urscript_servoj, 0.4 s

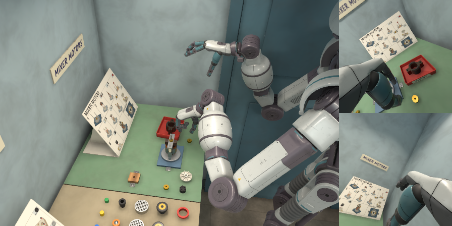R joints 39 5 -23 135 0 -89 24, 628 -8 422, 54 21 -81, 82 9 57, 119, tips 21 -14 152, 30 130 154, 6 130 154. L joints 41 34 -47 119 12 -101 72, 602 135 113, -1 -1 -100, -92 -39 1, 21, tips 21 -29 154, 22 -87 155, 9 -55 92. Torso joints 555. Base. Camera 86 1158 1156, 40 -66 -63, -85 -52 1
servoj([0.6780, 0.0957, -0.4000, 2.3525, 0.0059, -1.5479, 0.4123]) # right
rq_move(0) # right
set_thumb([0.021, -0.014, 0.152]) # right
set_index([0.030, 0.130, 0.154]) # right
set_middle([0.006, 0.130, 0.154]) # right
servoj([0.7115, 0.5991, -0.8252, 2.0808, 0.2053, -1.7605, 1.2514]) # left
rq_move(209) # left
set_thumb([0.021, -0.029, 0.154]) # left
set_index([0.022, -0.087, 0.155]) # left
set_middle([0.009, -0.055, 0.092]) # left
set_torso([0.555])
set_base([0.000, 0.000, 0.0000])

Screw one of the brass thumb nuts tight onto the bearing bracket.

servoj([0.6753, 0.0958, -0.4004, 2.3517, 0.0061, -1.5455, 0.4128]) # right
set_middle([0.006, 0.130, 0.155]) # right
servoj([0.6569, 0.5431, -0.9084, 1.9919, 0.0922, -1.6763, 1.3054]) # left
rq_move(222) # left
set_thumb([0.022, -0.035, 0.153]) # left
set_index([0.023, -0.081, 0.154]) # left
set_base([0.000, 0.000, 0.0001])
